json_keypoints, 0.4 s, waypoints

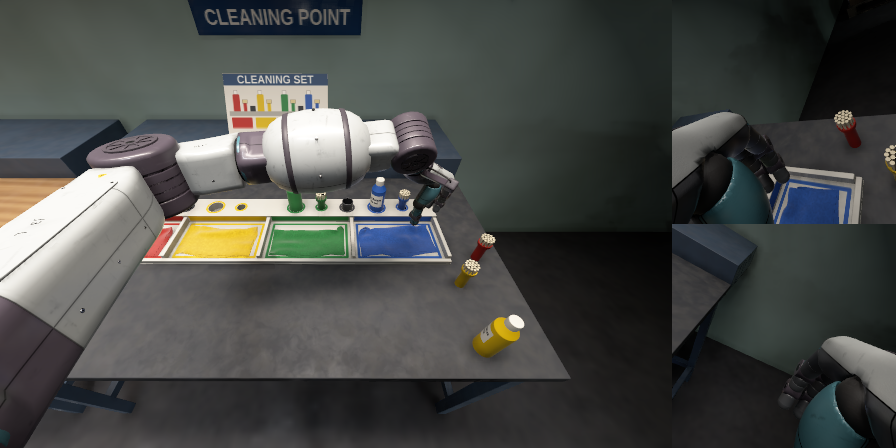R 424 -746 260, 0 0 -100, 98 -20 0, 56, tips 22 20 153, 30 96 155, 6 96 154. L 667 -237 202, 0 0 -100, -64 77 0, 63, tips 21 -17 153, 30 -99 155, 6 -100 155. Base. Head 0 46. Camera 201 0 635, 70 0 -72, 0 -100 0
{"right": {"points": [423.6, -746.5, 379.7, 386.5, -738.9, 259.7, 460.7, -754.0, 259.7], "thumb": [21.8, 19.8, 153.1], "index": [29.8, 96.0, 154.6], "middle": [5.7, 95.9, 154.0]}, "left": {"points": [667.4, -236.8, 322.1, 640.8, -205.3, 202.1, 693.9, -268.6, 202.2], "thumb": [21.0, -16.5, 153.4], "index": [29.8, -99.4, 154.7], "middle": [5.8, -99.5, 154.5]}, "base": [0.0, 0.0, 0.000], "head": [-0.001, 0.799]}

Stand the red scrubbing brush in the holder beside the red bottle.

{"right": {"points": [423.1, -746.6, 379.1, 386.3, -738.9, 259.1, 460.2, -753.9, 259.1], "thumb": [21.8, 20.1, 153.1], "index": [30.0, 95.5, 154.6]}, "left": {"points": [654.7, -392.8, 301.3, 634.3, -358.6, 181.1, 674.8, -429.0, 181.6], "thumb": [21.0, -16.9, 153.4], "index": [29.8, -99.2, 154.7], "middle": [5.8, -99.4, 154.5]}, "base": [0.0, 0.1, 0.000], "head": [0.001, 0.799]}
